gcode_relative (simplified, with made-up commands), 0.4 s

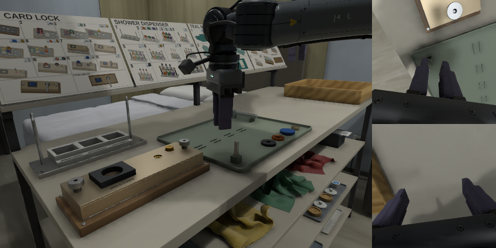R 428 -346 222, 0 0 -100, 0 100 0, 94. L 295 350 108, 0 0 -100, 86 -50 0, 22. Base. Camera -42 778 271, 70 -65 -29, -69 -73 -3

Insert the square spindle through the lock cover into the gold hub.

T2 G91 G1 X-21.9 Y-24.9 Z-13.9 A0.0 B0.1 C27.2 S22.0
